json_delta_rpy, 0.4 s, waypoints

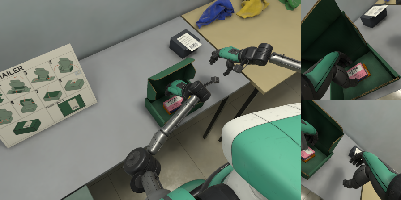R 491 -323 970, 12 3 -99, 98 18 13, 61, tips 15 8 125, 21 84 125, 4 84 125, -12 85 122, -26 83 111. L 492 -120 883, 2 0 -100, -100 -6 -2, 53, tips 15 -12 124, 21 -81 126, 4 -80 125, -12 -81 122, -27 -81 111. Base. Camera 75 293 1777, 44 -28 -85, -51 -86 2

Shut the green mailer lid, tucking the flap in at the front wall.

{"right": {"position": {"x": 39.6, "y": 41.4, "z": 79.7}, "rotation": {"roll": 0.8, "pitch": -4.4, "yaw": -5.0}, "grip": 0.56, "thumb": {"thumb_x": 0.1, "thumb_y": 4.1, "thumb_z": 0.0}, "index": {"index_x": 0.0, "index_y": -3.2, "index_z": -0.1}, "middle": {"middle_x": 0.0, "middle_y": -2.7, "middle_z": -0.5}, "ring": {"ring_x": 0.0, "ring_y": -3.2, "ring_z": 0.0}, "little": {"little_x": -1.1, "little_y": 1.1, "little_z": -1.3}}, "left": {"position": {"x": -55.3, "y": 41.9, "z": 30.0}, "rotation": {"roll": 0.3, "pitch": -2.1, "yaw": 0.1}, "grip": 0.42, "thumb": {"thumb_x": 0.0, "thumb_y": -6.7, "thumb_z": -0.5}, "index": {"index_x": 0.0, "index_y": 5.8, "index_z": -0.5}, "middle": {"middle_x": 0.0, "middle_y": 3.2, "middle_z": -0.5}, "ring": {"ring_x": 0.0, "ring_y": 3.2, "ring_z": -0.2}, "little": {"little_x": -0.8, "little_y": -0.2, "little_z": -1.6}}}
